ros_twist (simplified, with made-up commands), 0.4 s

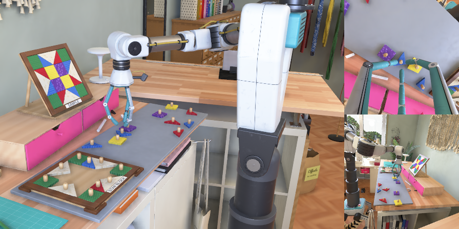R 555 -261 63, 0 0 -100, -9 100 0, 27, tips 0 -20 199, 17 10 199, -17 10 199. Base. Camera -98 801 572, 37 -86 -36, -91 -41 4

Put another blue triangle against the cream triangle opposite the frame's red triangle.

twist: {linear: {x: 0.002, y: 0.000, z: -0.054}, angular: {x: 0.00, y: 0.00, z: 0.00}}
gripper: {position: 0.016}
thumb: {thumb_x: 0.000, thumb_y: 0.014, thumb_z: 0.000}
index: {index_x: -0.018, index_y: -0.012, index_z: 0.000}
middle: {middle_x: 0.007, middle_y: -0.005, middle_z: 0.000}
cmd_vel: {linear: {x: 0.000, y: 0.000}, angular: {z: 0.000}}
